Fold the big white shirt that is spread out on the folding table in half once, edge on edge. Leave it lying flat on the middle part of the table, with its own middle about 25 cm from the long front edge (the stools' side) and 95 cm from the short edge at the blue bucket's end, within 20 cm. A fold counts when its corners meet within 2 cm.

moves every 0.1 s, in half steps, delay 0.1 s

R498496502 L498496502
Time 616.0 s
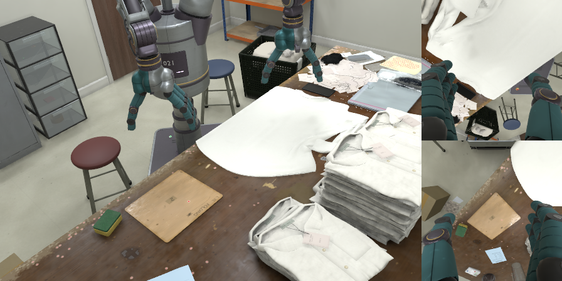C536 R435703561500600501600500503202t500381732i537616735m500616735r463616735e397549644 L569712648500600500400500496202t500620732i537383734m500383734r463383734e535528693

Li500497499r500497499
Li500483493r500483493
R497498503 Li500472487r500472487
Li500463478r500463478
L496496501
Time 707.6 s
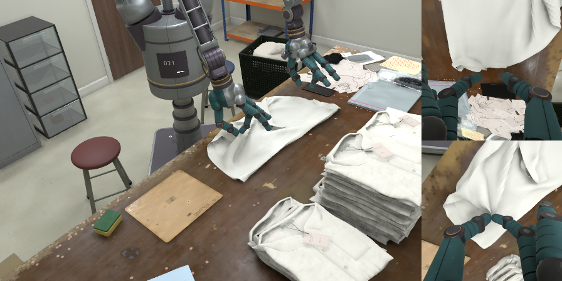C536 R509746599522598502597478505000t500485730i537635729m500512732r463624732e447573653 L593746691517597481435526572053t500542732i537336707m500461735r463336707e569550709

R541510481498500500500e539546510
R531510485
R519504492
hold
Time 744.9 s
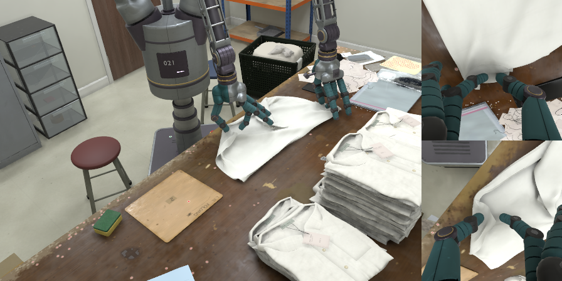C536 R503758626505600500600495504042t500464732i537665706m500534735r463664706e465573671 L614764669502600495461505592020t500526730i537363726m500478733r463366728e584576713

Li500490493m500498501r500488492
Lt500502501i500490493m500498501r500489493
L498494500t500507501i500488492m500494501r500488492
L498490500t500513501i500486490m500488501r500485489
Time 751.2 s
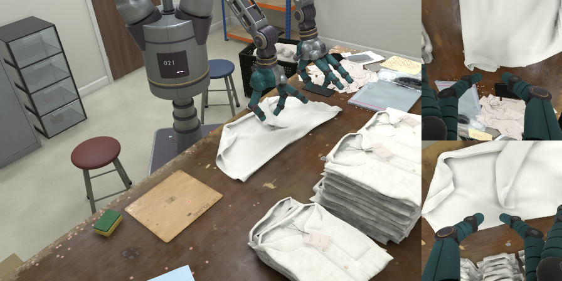C536 R543740619503600500589497546042t500464732i537665706m500534735r463664706e475582679 L605744679517597481435525572053t500542732i537336707m500461735r463336707e568550708

hold
hold
hold
hold
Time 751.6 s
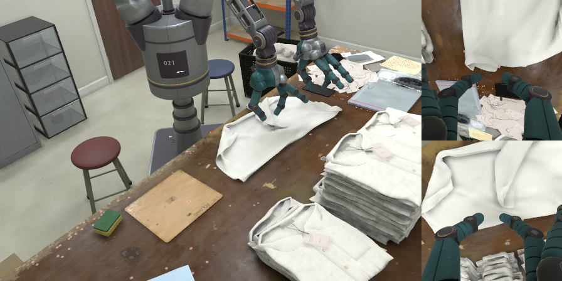C536 R543740619505600500589496546042t500464732i537665706m500534735r463664706e474582679 L605744679517597481435526571053t500542732i537336707m500461735r463336707e568550708

R496498501
L496496501
R497498503
hold
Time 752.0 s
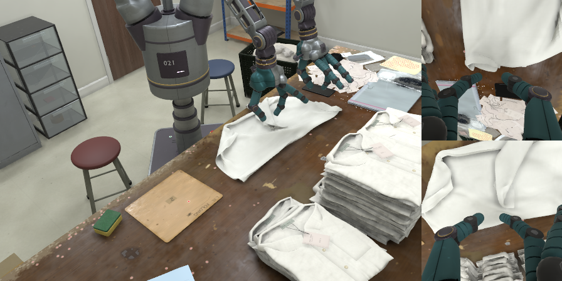C536 R543740619505600500589495546042t500464732i537665706m500534735r463664706e474582679 L605744679517597481435526571053t500542732i537336707m500461735r463336707e568550708

hold
hold
R488498501500498500500 L499498496502510500500t500494500m500505500
R478500501 L502502491504520499500
R469502501500496500500 L505506487506530501500t500498499m500502499
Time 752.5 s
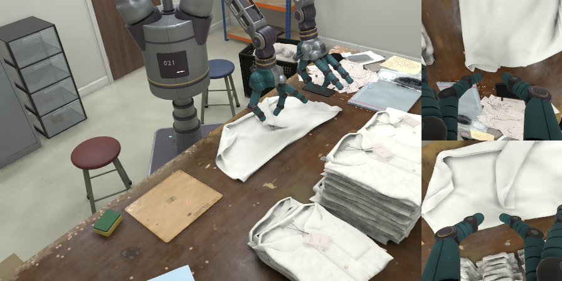C536 R541740619505600500588496546042t500464732i537665706m500534735r463664706e473581678 L605744678516597481440525576046t500538732i537336707m500464735r463336707e568551708

R467500499 L507506486506534501500t500494498i500504503m500509498r500504503
R463502500500496500500 L509506486506538501500t500499500i500499500m500501500r500499500
R459502499500496500500 L507506486504538499500i500499499
R453504500500494502500e492496492 L507508484504538499500
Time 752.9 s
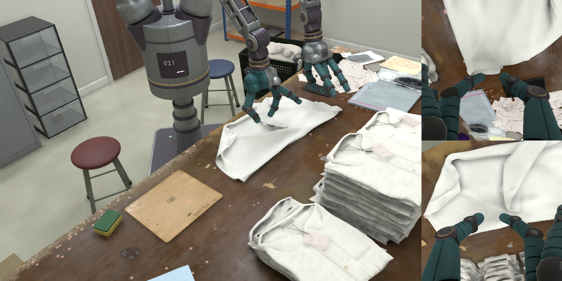C536 R535741619505600500587495549042t500464732i537665706m500534735r463664706e471578677 L607746675511598483459521589039t500535731i537337708m500469734r463338708e572553713

R452504498500494502500e490494492 L508508482504538499500
R451504501500494502500e489494488 L509506484504538501500
R451506499500496502500e487494487 L509506484504536501500
R449504501500496502500e486496485 L509506484504536499500
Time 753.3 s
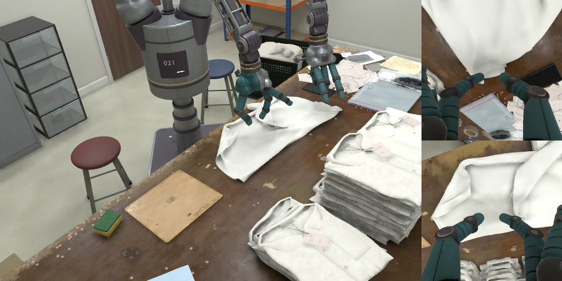C536 R526743619505600500585496553042t500464732i537665706m500534735r463664706e468574674 L609749672506599485486516598041t500536732i537336706m500467734r463336707e579559724

R451504499500494502500e484496483 L506508480502536500500
R451504499500494502500e486496485 L506508482504538499500
R451504501500496502500e489498486 L509508484504538501500
R453504500500496502500e489500486 L508508482504536501500
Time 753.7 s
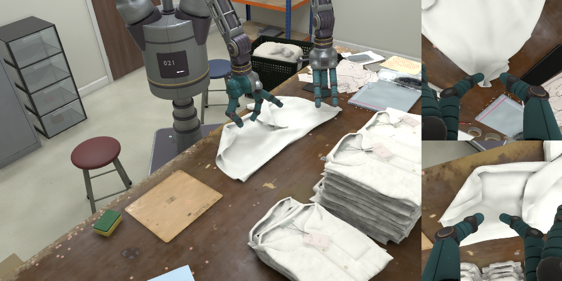C536 R515745618504600500583496556042t500464732i537665706m500534735r463664706e463571670 L611751667501599488517511598042t500536732i537336706m500466734r463336707e585569731

R457504501500494502500e489500488 L509508484504536499500
R462504503e491502488 L506508482504536499500
R463502500500496500500e491502488 L506508482504536499500
R467502501 L509506484506534499500
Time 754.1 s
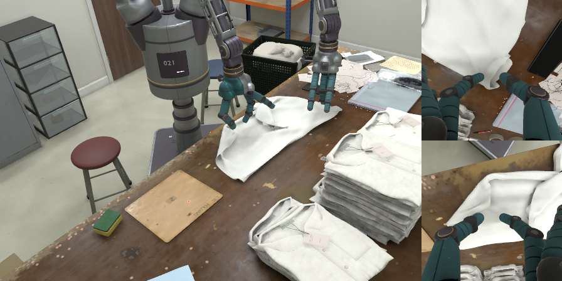C536 R508746618504600500581497559042t500464732i537665706m500534735r463664706e460569668 L612753664498600492540508591042t500536732i537336706m500466734r463336707e587575732

R473500500500498502500 L507506484504532499500
R478500501500498502500 L503504485503526497500
R482500500 L502502491502518498500
L501498496502510498500
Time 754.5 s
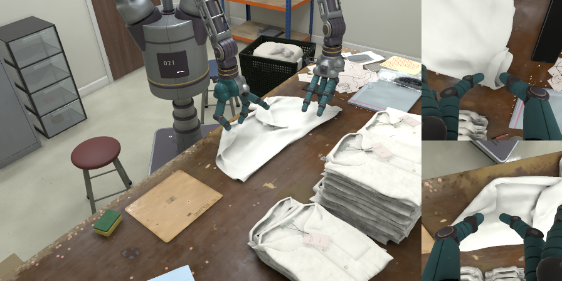C536 R503747618504600500580497560042t500464732i537665706m500534735r463664706e458568667 L613755661497600496559505580042t500536732i537336706m500466734r463336707e589581731

hold
hold
R497496503
L498498500
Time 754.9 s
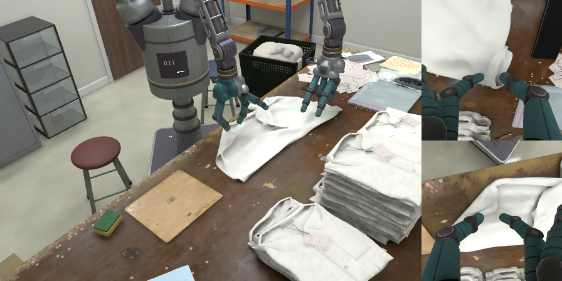C536 R502747618503600501580497560042t500464732i537665706m500534735r463664706e458568666 L614756660497600497562505579042t500536732i537336706m500466734r463336707e590581730

L498512500e509528502
L498528500e512540497
L498534500
L500528498
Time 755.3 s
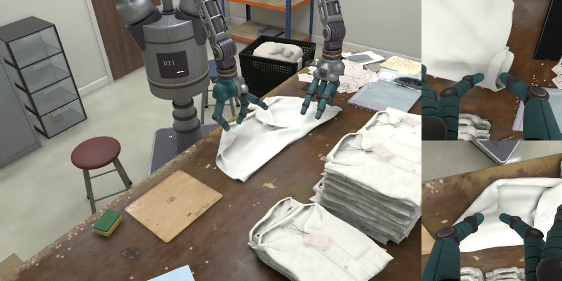C536 R502747618503600501580497560042t500464732i537665706m500534735r463664706e457568666 L614760660497600497561505579042t500536732i537336706m500466734r463336707e591585730

hold
L498502500
L498494500
hold
